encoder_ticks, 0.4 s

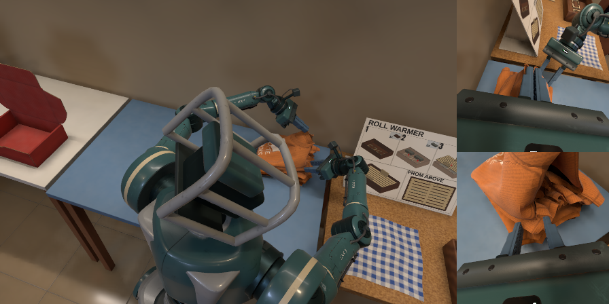R joints 69 6 -61 33 -76 67 -79, 635 11 891, 5 76 -65, 100 -2 5, 37. L joints 80 31 -74 61 -62 54 -52, 663 92 1030, 33 -77 -55, -92 -39 0, 2. Torso joints 389. Base. Camera -206 -237 1808, 53 43 -73, 66 -75 4
2830,2120,1353,2425,1186,2813,1147,37,2956,2404,1211,2740,1345,2657,1457,2,389,0,0,2048

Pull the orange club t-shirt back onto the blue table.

2820,2114,1346,2426,1178,2796,1142,37,2962,2406,1213,2741,1347,2663,1462,1,389,0,0,2048
